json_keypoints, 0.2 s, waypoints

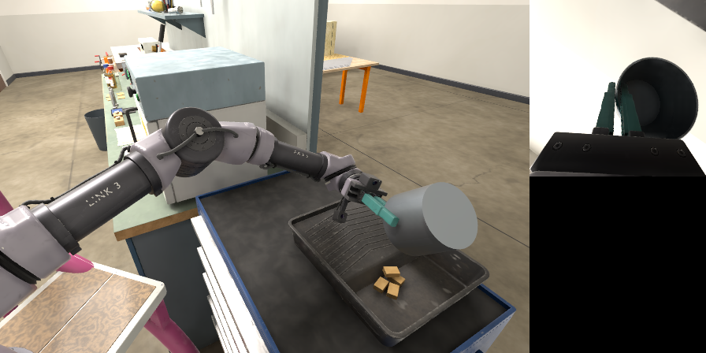R 750 327 200, 46 -87 18, 85 37 -38, 8. Camera 660 -110 540, -28 80 -53, 95 31 -3
{"arm": {"points": [694.6, 431.0, 177.4, 738.3, 321.7, 204.8, 761.8, 332.0, 194.3]}}

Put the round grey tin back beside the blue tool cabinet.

{"arm": {"points": [694.0, 431.8, 175.0, 741.9, 323.0, 194.2, 758.6, 330.8, 186.3]}}
